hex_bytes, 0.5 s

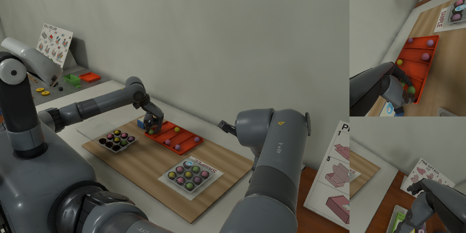R 230 507 583, -1 100 -1, 81 1 59, 96, tips 17 -13 122, 29 106 123, 6 107 125, -18 107 121. L -108 714 1152, -21 98 -1, -96 -21 -21, 8, tips 17 -28 124, 25 -62 126, 6 -44 74, -13 -40 66. Camera 750, 0 49 87, 100 1 0

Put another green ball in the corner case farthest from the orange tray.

8018018008008008000008008008008008008008008008008008008007FD8E76BE8167F27FCFFF8008008008008008008008007D48018017F0
